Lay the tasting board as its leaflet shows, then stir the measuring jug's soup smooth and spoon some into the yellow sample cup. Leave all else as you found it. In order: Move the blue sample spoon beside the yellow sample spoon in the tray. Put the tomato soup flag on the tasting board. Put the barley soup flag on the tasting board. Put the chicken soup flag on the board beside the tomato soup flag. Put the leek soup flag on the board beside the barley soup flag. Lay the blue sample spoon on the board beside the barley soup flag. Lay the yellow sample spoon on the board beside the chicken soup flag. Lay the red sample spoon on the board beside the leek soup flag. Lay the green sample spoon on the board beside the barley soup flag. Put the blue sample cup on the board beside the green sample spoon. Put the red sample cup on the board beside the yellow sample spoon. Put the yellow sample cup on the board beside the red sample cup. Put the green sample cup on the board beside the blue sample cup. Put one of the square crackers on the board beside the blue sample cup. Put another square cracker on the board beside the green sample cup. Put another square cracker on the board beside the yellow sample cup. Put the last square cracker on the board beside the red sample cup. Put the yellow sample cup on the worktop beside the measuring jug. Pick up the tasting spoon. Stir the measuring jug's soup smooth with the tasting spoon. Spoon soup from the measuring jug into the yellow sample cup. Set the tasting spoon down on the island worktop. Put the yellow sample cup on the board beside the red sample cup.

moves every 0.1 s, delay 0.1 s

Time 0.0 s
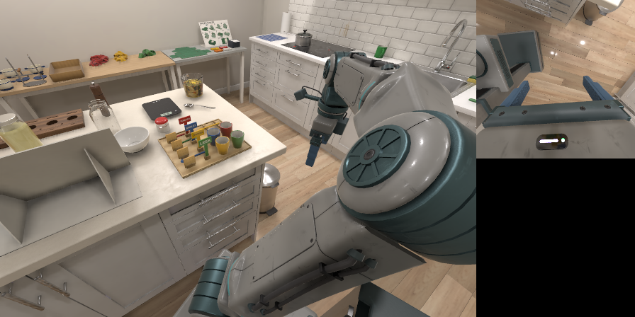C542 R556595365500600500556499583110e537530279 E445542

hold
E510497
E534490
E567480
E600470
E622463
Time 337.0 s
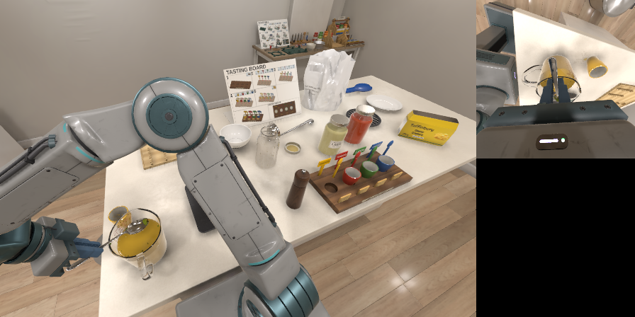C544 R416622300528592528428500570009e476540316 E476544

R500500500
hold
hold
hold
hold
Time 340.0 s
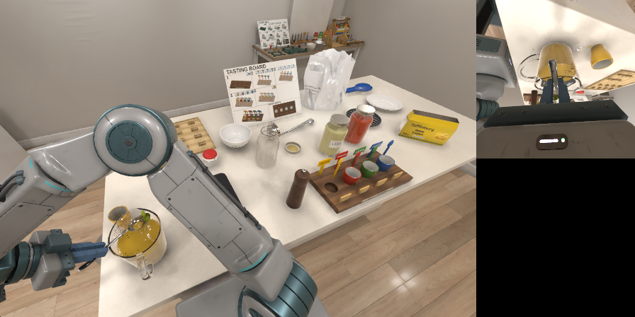C544 R417625301546576546428501570009e462547311 E476544

R469500519500495500500e487507492
R457501527500492500500e482513493
R456503527500491501500
R464507523500490501500
R481518513501489500500
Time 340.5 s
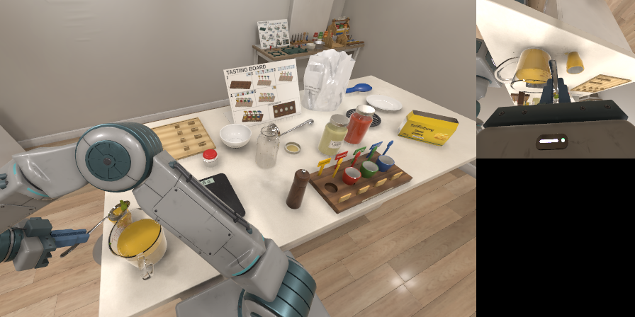C544 R400625311542576550422502562009e455553309 E476544

R499533501501490500500
R503537499500492500500
R495529505500495501500
R489514504494498504500
R490496499487499508500
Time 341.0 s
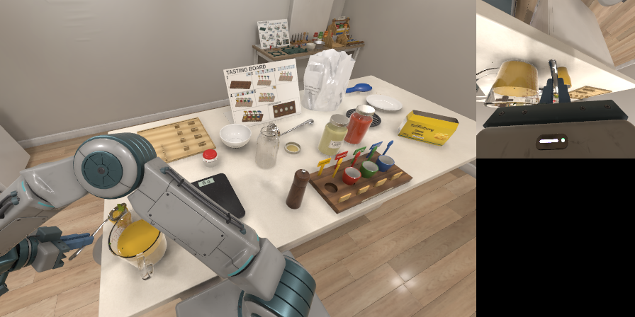C544 R394640314533576556413501549009e450559310 E476544

R496483497482500510500e525486522
R498481497480500511500
R498482500480500511500
R499481501480500511500
R502481504480500511500
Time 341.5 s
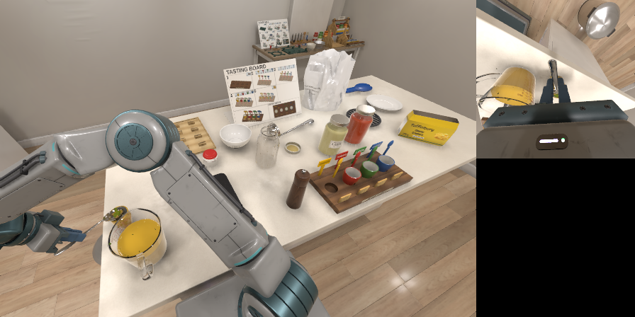C544 R391633313518594529412501548009e462553321 E476544

R503483506480500511500
R505484508481500511500
R506485509481500511500e535503531
R507486512480500511500
R508487514480500511500
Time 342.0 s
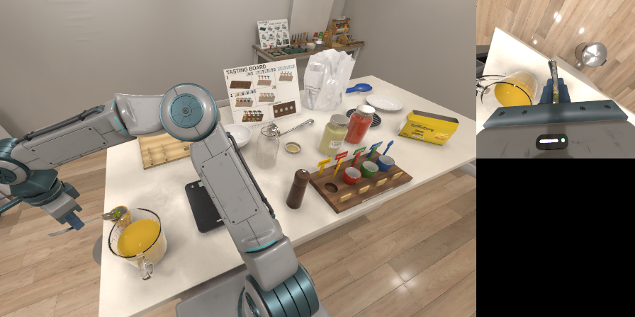C544 R393624317497600493412501547009e480550336 E476544

R508488515480500511500
R509490515480500511500
R507493512485500508500
R504497506
R500500500499500500500
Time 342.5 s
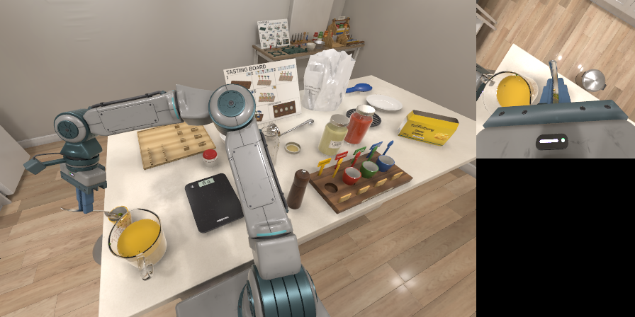C544 R397618324479589460412500547009e497559351 E476544

hold
hold
hold
hold
hold
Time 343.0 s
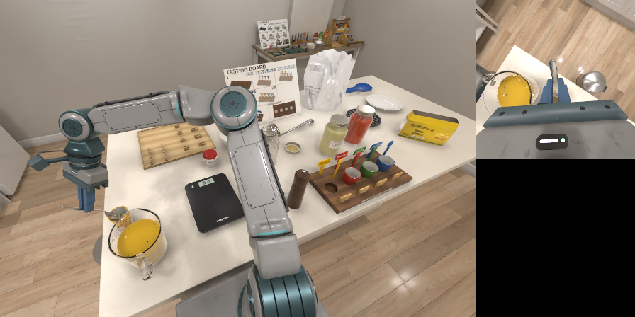C544 R397618325479589459412501547009e497560352 E476544

hold
hold
hold
hold
hold
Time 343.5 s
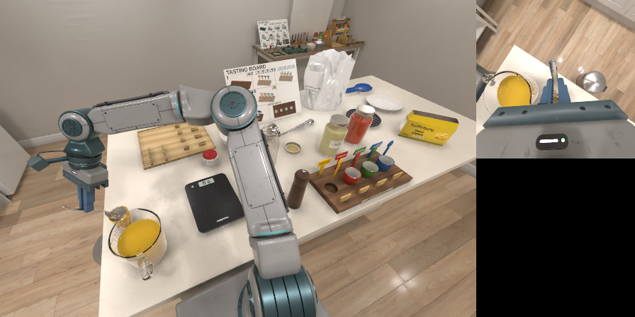C544 R397618325479589459412501547009e497560352 E476544

hold
hold
hold
hold
hold
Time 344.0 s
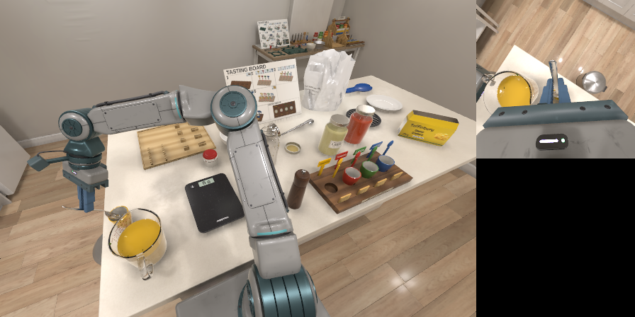C544 R397618325479589459412501547009e497560352 E476544

hold
hold
hold
hold
hold
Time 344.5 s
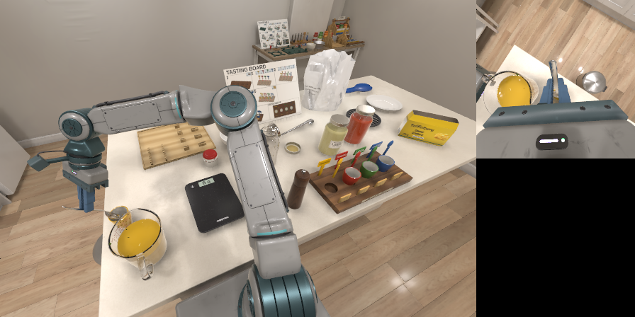C544 R397618325479589459412501547009e497560352 E476544

hold
hold
hold
hold
hold
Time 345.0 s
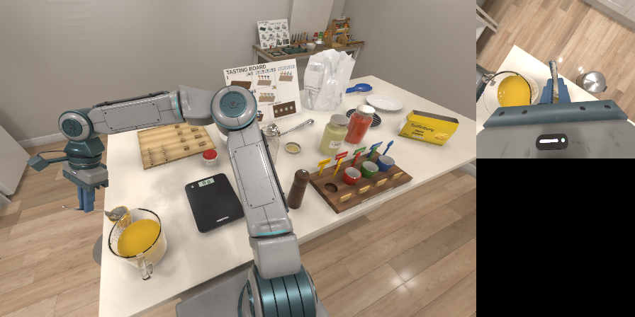C544 R397618325479589459412501547009e497560352 E476544

hold
hold
hold
hold
hold
